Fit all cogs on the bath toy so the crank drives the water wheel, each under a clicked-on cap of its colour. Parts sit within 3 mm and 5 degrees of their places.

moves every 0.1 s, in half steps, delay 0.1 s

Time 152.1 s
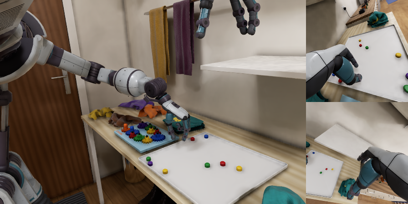C516 R544498402500600500592500539119t521486652i530630654m506630655e479475287 L520612490496600493410500543016t521467653i523416655m508446593e410542576

L591510421e591522428
L589512419e589520424
L588512421e584518421
L587512423e580514419
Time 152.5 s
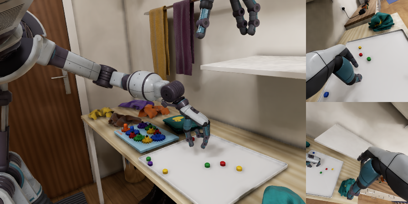C516 R544498402500600500592500539119t521486652i530630654m506630655e479475287 L539614474496600493410500543016t521467653i523416655m508446593e430546562

L580512430e571510422
L567516440e557506430
L545518460
L526518478
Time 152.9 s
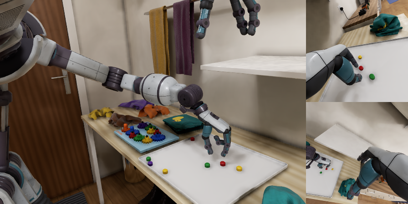C516 R544499402500600500592500539119t521486652i530630654m506630655e479475287 L555617459496600493410500543016t521467653i523416655m508446593e445548545

hold
L502506501
hold
hold
